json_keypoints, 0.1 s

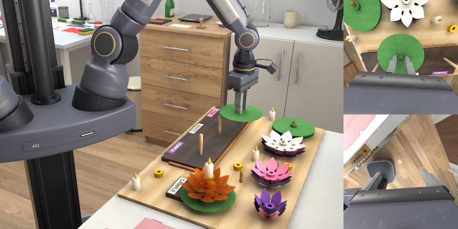R 395 -392 283, 0 0 -100, 0 -100 0, 110. L 266 525 108, 0 1 -100, 38 -92 0, 21. Base. Camera 1106 -193 585, -79 44 -42, 49 87 0
{"right": {"points": [395.0, -392.0, 403.2, 394.7, -327.1, 283.2, 394.7, -457.1, 283.3]}, "left": {"points": [266.2, 524.5, 228.1, 274.1, 506.2, 108.0, 258.5, 544.0, 108.2]}, "base": [0.0, 0.0, 0.000]}

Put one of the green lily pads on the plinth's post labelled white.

{"right": {"points": [394.8, -392.2, 403.2, 394.7, -327.2, 283.2, 394.7, -457.2, 283.2]}, "left": {"points": [250.1, 480.0, 230.9, 256.7, 463.2, 110.9, 242.9, 496.5, 110.9]}, "base": [0.1, 0.0, -0.001]}
